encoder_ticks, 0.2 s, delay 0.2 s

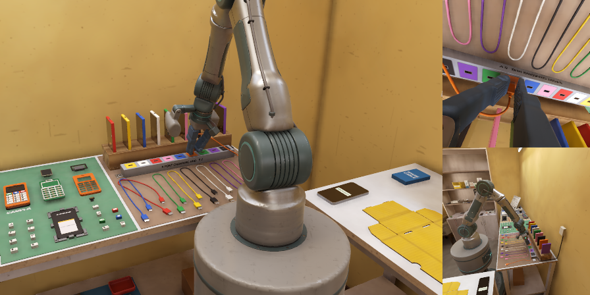R joints -12 30 119 33 15 -41, 556 150 55, 28 21 -94, -39 92 8, 14. Torso joints 171. Base. Camera -764 212 622, 91 -11 -39, -11 -99 3
1908,2387,3401,2429,2215,1577,14,171,0,0,2048

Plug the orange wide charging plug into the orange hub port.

1909,2408,3399,2466,2203,1538,0,171,0,0,2048
